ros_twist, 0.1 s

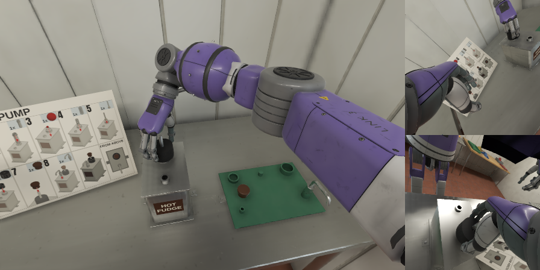R 510 -33 1038, 0 0 -100, -68 73 0, 63, tips 16 8 124, 24 85 126, 6 85 125, -10 41 66. L 402 323 1134, 0 1 -100, -91 41 0, 37, tips 15 -21 125, 24 -73 125, 6 -73 126, -10 -40 66. Base. Head -17 41. Camera 113 -25 1417, 72 -22 -66, -30 -96 0

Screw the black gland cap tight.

right_twist: {linear: {x: 0.000, y: 0.000, z: 0.000}, angular: {x: 0.00, y: 0.00, z: -0.13}}
right_gripper: {position: 0.054}
right_thumb: {thumb_x: 0.000, thumb_y: 0.020, thumb_z: 0.000}
right_index: {index_x: 0.000, index_y: -0.020, index_z: 0.000}
right_middle: {middle_x: 0.000, middle_y: -0.016, middle_z: 0.000}
right_ring: {ring_x: 0.000, ring_y: 0.000, ring_z: 0.000}
left_twist: {linear: {x: 0.000, y: 0.000, z: 0.000}, angular: {x: 0.00, y: 0.00, z: 0.00}}
left_gripper: {position: 0.037}
left_thumb: {thumb_x: 0.000, thumb_y: 0.000, thumb_z: 0.000}
left_index: {index_x: 0.000, index_y: 0.000, index_z: 0.000}
left_middle: {middle_x: 0.000, middle_y: 0.000, middle_z: 0.000}
left_ring: {ring_x: 0.000, ring_y: 0.000, ring_z: 0.000}
cmd_vel: {linear: {x: 0.000, y: 0.000}, angular: {z: 0.00}}
head: {pan: 0.00, tilt: 0.00}
